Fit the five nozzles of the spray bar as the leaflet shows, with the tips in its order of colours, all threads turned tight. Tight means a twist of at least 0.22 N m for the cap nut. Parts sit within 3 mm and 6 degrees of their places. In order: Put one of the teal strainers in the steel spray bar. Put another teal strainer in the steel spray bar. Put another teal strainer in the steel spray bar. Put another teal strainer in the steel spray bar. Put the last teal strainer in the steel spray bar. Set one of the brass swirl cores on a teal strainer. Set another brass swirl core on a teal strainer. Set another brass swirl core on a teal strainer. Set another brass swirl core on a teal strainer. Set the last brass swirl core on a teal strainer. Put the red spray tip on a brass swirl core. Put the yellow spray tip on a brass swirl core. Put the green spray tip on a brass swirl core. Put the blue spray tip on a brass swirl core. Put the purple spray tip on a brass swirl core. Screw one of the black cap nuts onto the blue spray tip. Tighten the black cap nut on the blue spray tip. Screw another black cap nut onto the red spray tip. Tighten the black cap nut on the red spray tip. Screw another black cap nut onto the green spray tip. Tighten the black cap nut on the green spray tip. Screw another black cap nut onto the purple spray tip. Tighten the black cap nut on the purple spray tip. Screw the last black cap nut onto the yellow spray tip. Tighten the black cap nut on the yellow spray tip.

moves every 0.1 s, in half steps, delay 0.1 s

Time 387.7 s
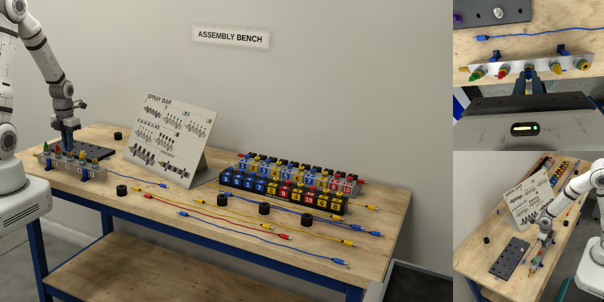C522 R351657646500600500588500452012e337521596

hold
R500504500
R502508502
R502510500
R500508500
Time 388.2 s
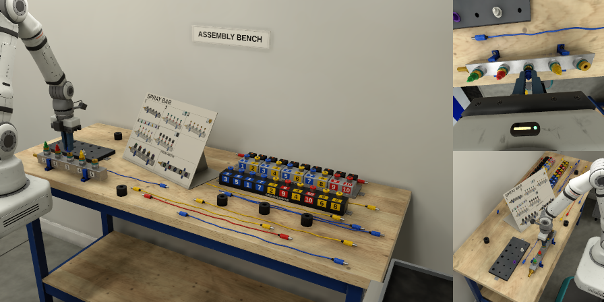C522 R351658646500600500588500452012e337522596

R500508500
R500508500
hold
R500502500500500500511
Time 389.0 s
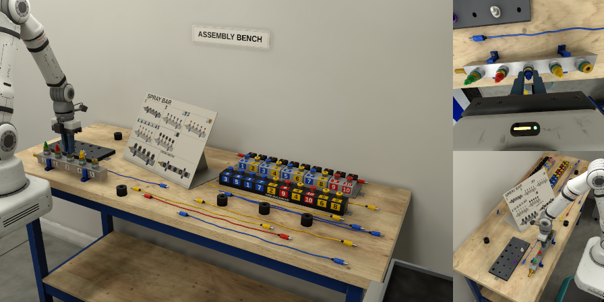C522 R351660646500600500588500452022e338522598

hold
R500496500
R500482500
R498462502
R490446518
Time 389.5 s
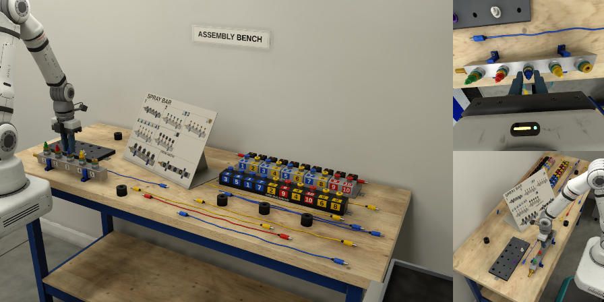C522 R351659646500600500588500452023e337522597

R481442538
R467468571
R458500593
R452530605
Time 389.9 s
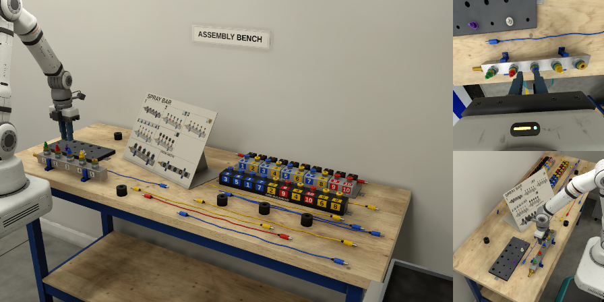C522 R348649653500600500588500452023e334520594

R452542603
R454550599
R456554597
R458558591
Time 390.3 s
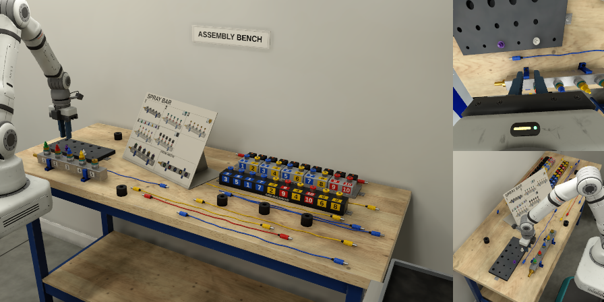C522 R339656674500600499588500452023e332529612

R462556581
R471544559
R483530536
R494514516
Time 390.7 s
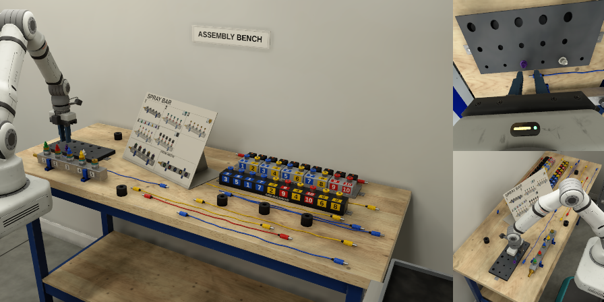C522 R332666689500600499588500452023e329540627

hold
R500500500
hold
R500500500
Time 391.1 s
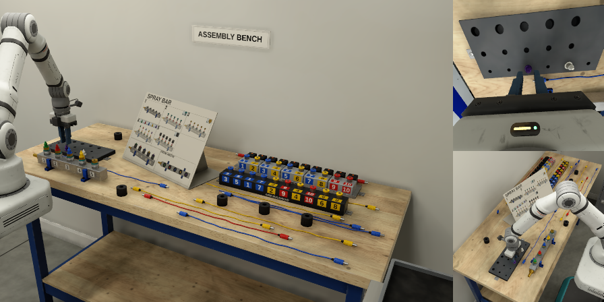C522 R331669692500600500588500452023e329542629

R500506500
R502520500
R500530500
R500530500
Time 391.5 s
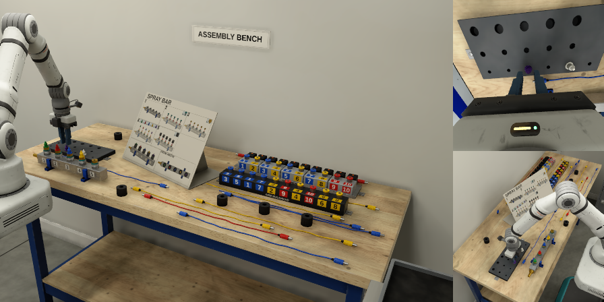C522 R331671692500600500588500452023e329542630

R500522500
R500516500
R500510500
hold
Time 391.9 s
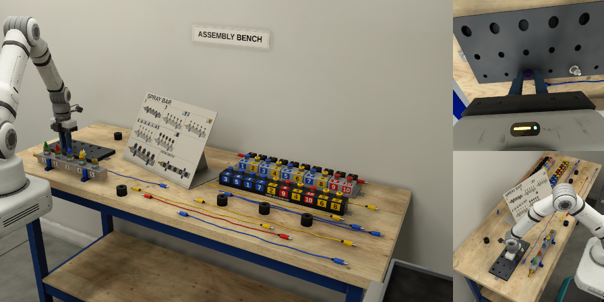C522 R331676692500600500588500452023e329545633

hold
R500498500500500500486
hold
R500500500
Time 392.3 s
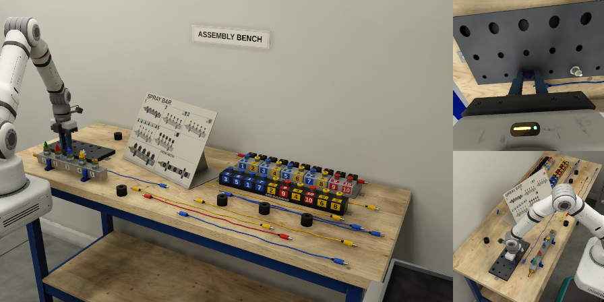C522 R331676692500600500588500452019e329545633

hold
R500498498
R502488498500500500496
R506476494
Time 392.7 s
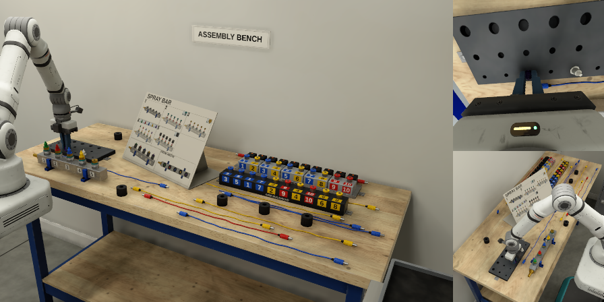C522 R331676692500600500588500452012e329545633

R521466474
R541464451
R559460429
R566460417
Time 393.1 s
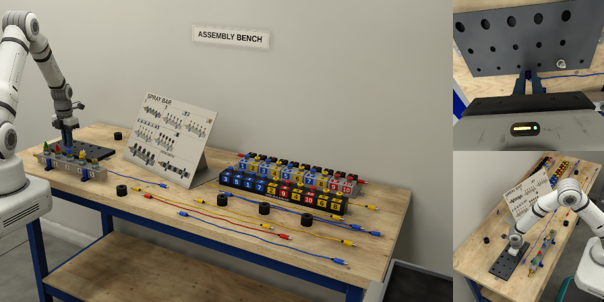C522 R336670686500600500588500452012e331540628

R570460411
R572462411
R574462411
R574464409
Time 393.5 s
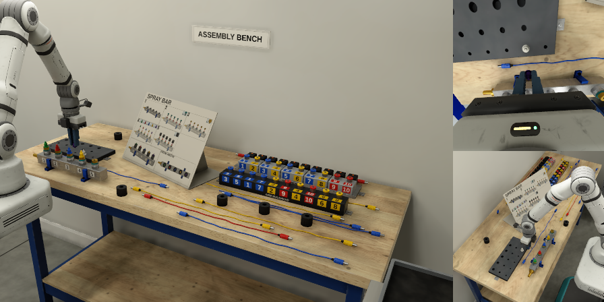C522 R348663670500600501588501453012e337530614

R574466409
R574470409
R576474409
R576480409
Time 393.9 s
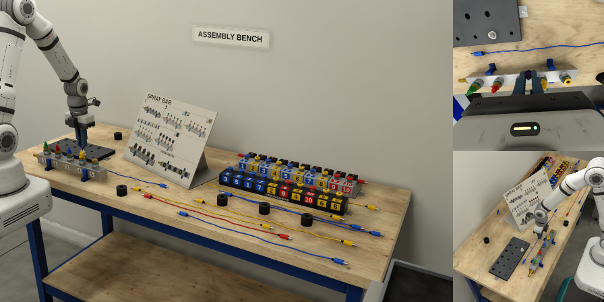C522 R365655650500600501588501452012e342523599

R574490413
R566504421
R547516445
R525522470
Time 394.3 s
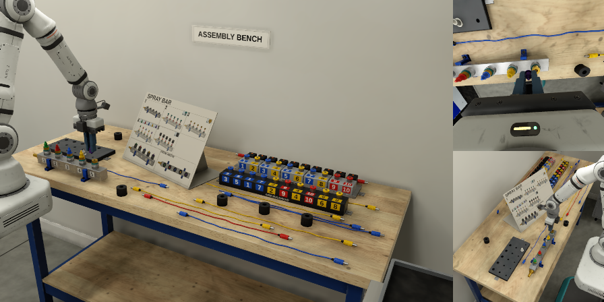C522 R378654633500600500588500452012e346520588

R510518490
hold
hold
hold
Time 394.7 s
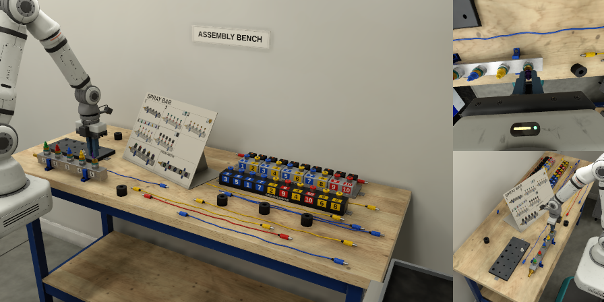C522 R380657630500600500588500452012e348521589

R500504500
R500508502
R500510500
R500510500
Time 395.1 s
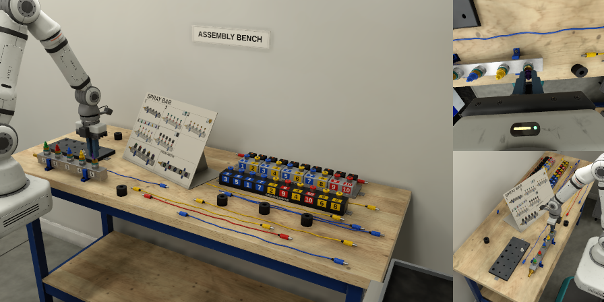C522 R380658630500600500588500452012e349521589

R500508500
R500508500
hold
R500502500500500500511
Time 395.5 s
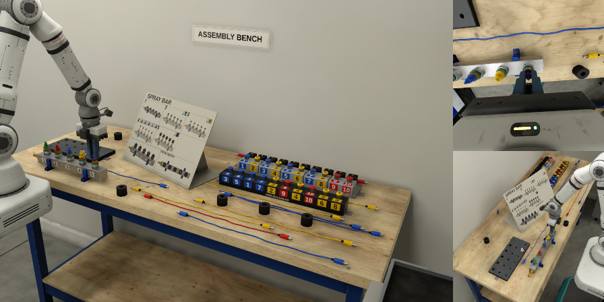C522 R380660630500600500588500452012e350522591

R500500500
hold
hold
R500496500
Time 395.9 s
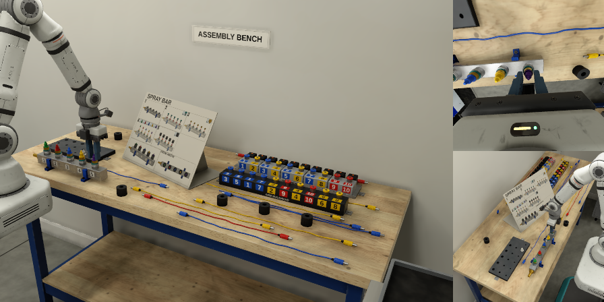C522 R380660630500600500588500452023e350522591

R500480500
R504460498500500500527
R528438489500498500500
R558428479500496500500
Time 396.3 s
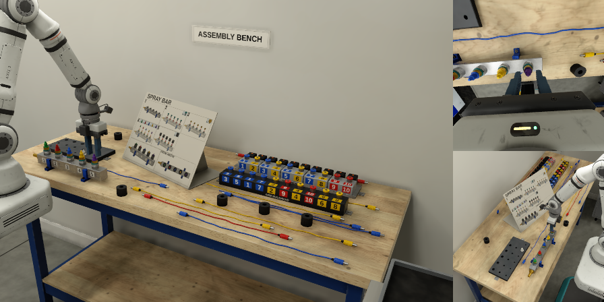C522 R381655630500600500588500453036e348521588

R595438468500496500500
R619458460500496500500
R633476455500496500500
R635488453500496500500
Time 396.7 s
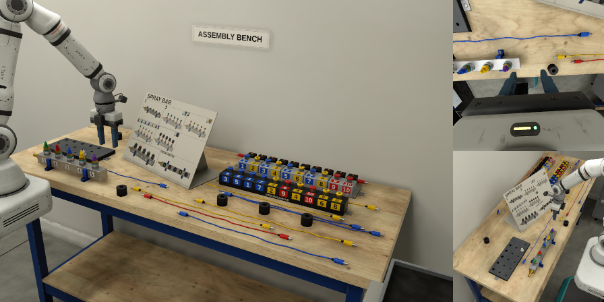C522 R400644623500600500589500455050e348519580

R637496451500494500500
R637502451
R639508453498496498500
R637514453498496498500
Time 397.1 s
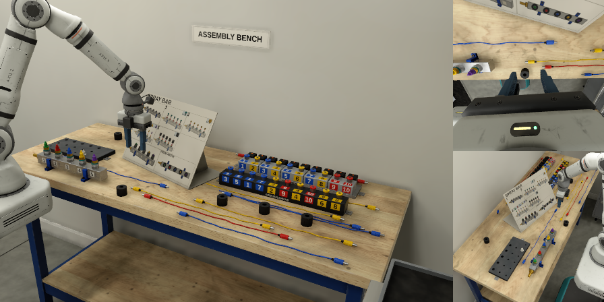C522 R427643613499600501591501458050e362523580

R637518453500494498500
R637522453500494500500
R637526453
R635532455500496498500
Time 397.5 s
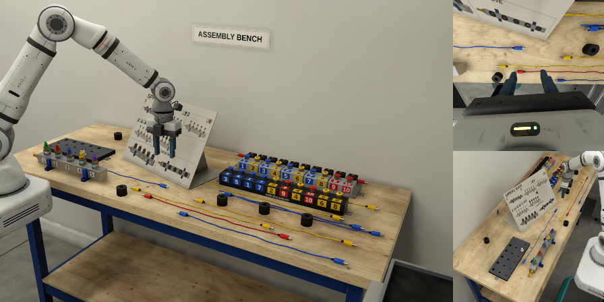C522 R454646603499600500592501462050e380531579

R633538455500496498500
R631542455500494498500
R631552455
R625560460500496498500
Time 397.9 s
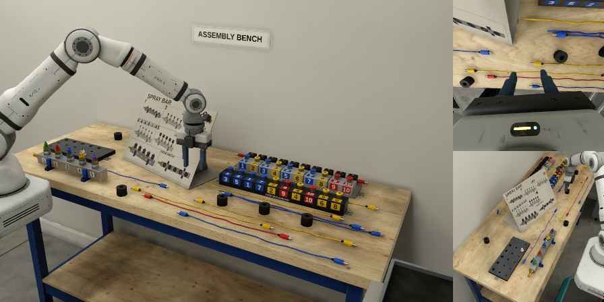C522 R480653593499600500593501465050e398546577

R605570466500496498500
R584574474500496498500
R552566485500496498500
R526548493
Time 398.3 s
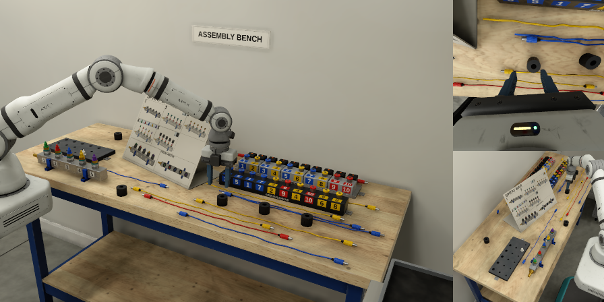C522 R499666586499600500594501467050e414567574

R506524500
hold
hold
hold
R500512500
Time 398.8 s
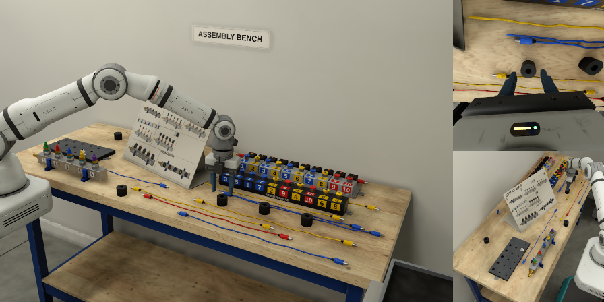C522 R501671585500600500595500468050e417573573

R500524500
R498532500
R498530500
R500524500
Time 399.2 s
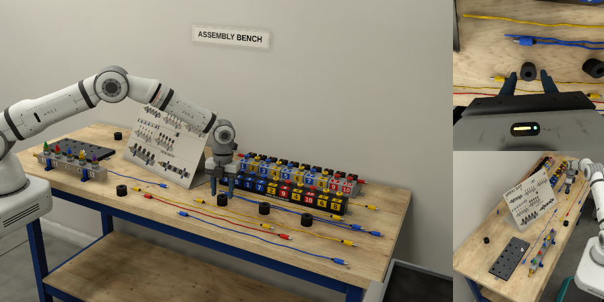C522 R501675586500600500595500468050e418574574

R500516500500500500478
R500508500
hold
hold
